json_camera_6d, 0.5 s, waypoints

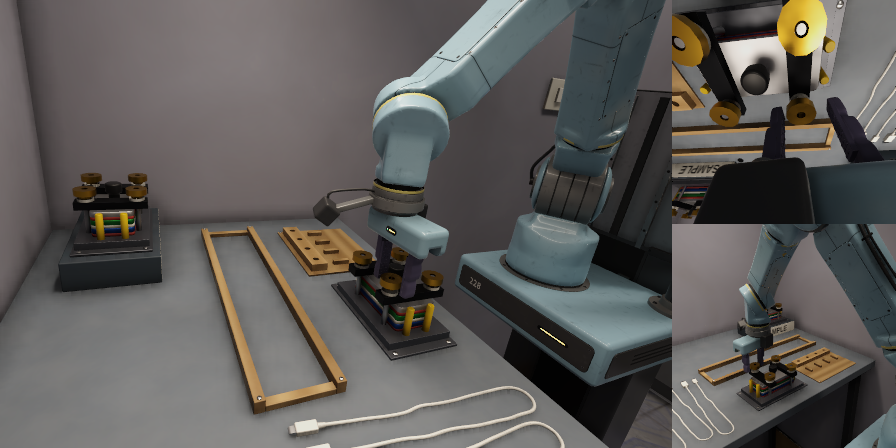R 65 62 520, -11 93 35, 52 36 -78, 43. Camera 318, 11 -93 -34
{"arm": {"position": [0.065, 0.062, 0.520], "rotation": [0.850, -0.095, 0.518, 0.515, 0.355, -0.780], "gripper": 0.043}}

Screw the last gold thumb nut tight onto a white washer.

{"arm": {"position": [0.053, 0.066, 0.505], "rotation": [-0.037, -0.355, 0.934, 0.993, 0.096, 0.075], "gripper": 0.043}}
